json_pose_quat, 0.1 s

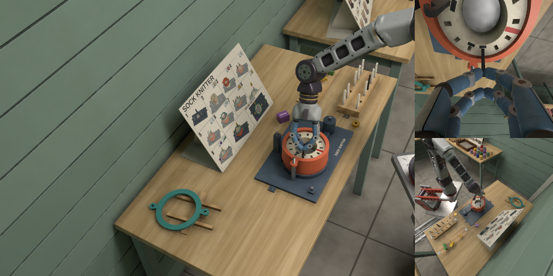R 746 -86 169, 16 44 -88, -93 36 2, 0, tips 18 -8 146, 18 8 146, -18 5 145, -18 -5 145. Camera 1029 940 1335, 2 -69 -72, -99 8 -10
{"arm": {"position": [0.746, -0.086, 0.169], "rotation": [0.196, -0.548, 0.801, 0.144], "gripper": 0.000, "thumb": [0.018, -0.008, 0.146], "index": [0.018, 0.008, 0.146], "middle": [-0.018, 0.005, 0.145], "ring": [-0.018, -0.005, 0.145]}}

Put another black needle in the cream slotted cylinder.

{"arm": {"position": [0.746, -0.086, 0.157], "rotation": [0.196, -0.548, 0.801, 0.143], "thumb": [0.018, 0.015, 0.133], "index": [0.018, -0.025, 0.124], "middle": [-0.018, -0.025, 0.125], "ring": [-0.018, 0.025, 0.125]}}
